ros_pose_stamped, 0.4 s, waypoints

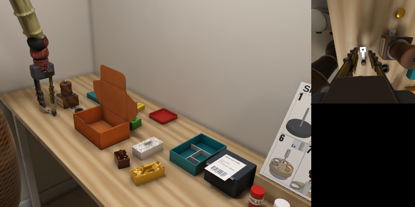R 537 166 61, 0 0 -100, 96 -27 0, 36. Base. Camera -283 -847 625, 80 43 -43, 48 -88 2
pose: {position: {x: 0.5373, y: 0.1655, z: 0.0607}, orientation: {x: 0.797, y: 0.605, z: 0.000, w: 0.000}}
gripper: {position: 0.0356}
base: {forward: 0.0000, left: 0.0000, turn_left: 0.000}

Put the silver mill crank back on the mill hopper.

pose: {position: {x: 0.5375, y: 0.1666, z: 0.0255}, orientation: {x: 0.799, y: 0.601, z: -0.003, w: 0.000}}
